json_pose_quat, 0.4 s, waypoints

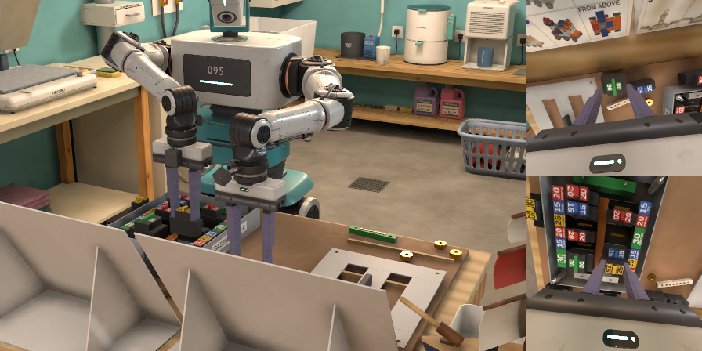R 477 110 109, 0 0 -100, 0 100 0, 41. L 616 356 112, 0 0 -100, 0 -100 0, 58. Base. Camera 1746 979 749, -83 -44 -34, -46 89 -1
{"right": {"position": [0.477, 0.110, 0.109], "rotation": [0.000, -0.002, 1.000, 0.002], "gripper": 0.041}, "left": {"position": [0.616, 0.356, 0.112], "rotation": [0.000, -1.000, -0.002, 0.000], "gripper": 0.058}, "base": [0.000, 0.000, 0.000]}

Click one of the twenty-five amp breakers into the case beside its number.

{"right": {"position": [0.477, 0.111, 0.080], "rotation": [0.001, -0.005, 1.000, 0.001], "gripper": 0.031}, "left": {"rotation": [-0.002, -1.000, 0.004, 0.001]}}
